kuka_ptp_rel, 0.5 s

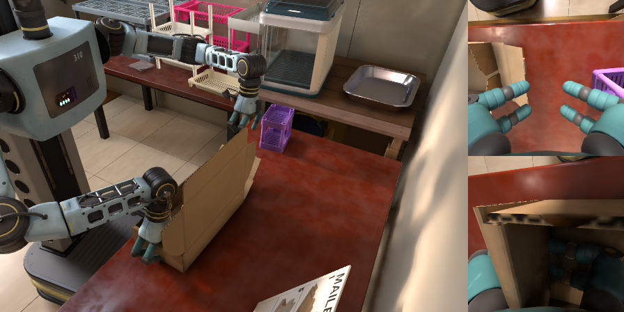R joints 50 38 -70 97 53 -100 -24, 442 -205 606, -5 -24 -97, 20 95 -24, 3, tips 19 -11 106, 19 9 105, -19 8 105, -19 -10 106. L joints 66 45 -61 85 78 -97 -67, 532 243 740, -2 -10 -99, 20 97 -11, 38, tips 19 28 112, 19 -27 112, -19 -27 112, -19 27 112. Torso joints 503. Base. Camera 796 -640 1352, -25 75 -61, 94 34 2

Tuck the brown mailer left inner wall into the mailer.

R: GRIP(0.0)
L: PTP_REL {A1 -1.68, A2 0.89, A3 0.28, A4 -1.23, A5 0.24, A6 2.13, A7 -2.26}
L: GRIP(39.4)
